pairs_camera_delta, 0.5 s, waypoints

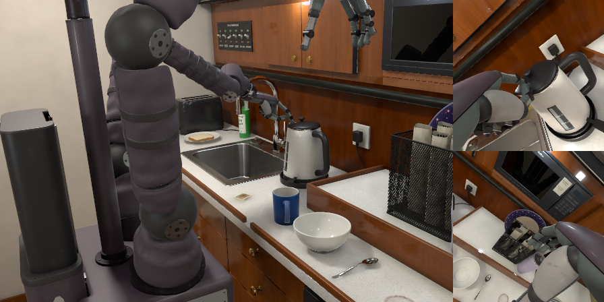R 217 -223 900, 6 96 28, 90 -17 40, 114, tips 15 -24 137, 21 109 141, 4 109 141, -13 110 136, -28 111 118. L 167 -85 1581, 24 90 36, -86 37 -36, 0, tips 34 -89 106, 31 -119 139, 5 -31 67, -9 -30 61, -22 -30 56. Camera 526, -6 -96 -29

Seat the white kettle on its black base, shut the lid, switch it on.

R: position x=+0 y=+0 z=+0 | L: position x=-15 y=-19 z=-72 rotation rx=-5.5 ry=-2.0 rz=+11.8 thumb thumb_x=+1 thumb_y=+0 thumb_z=+0 index index_x=-1 index_y=+2 index_z=+1 middle middle_x=+0 middle_y=+0 middle_z=+0 ring ring_x=+0 ring_y=+0 ring_z=+0 little little_x=+0 little_y=+0 little_z=+0
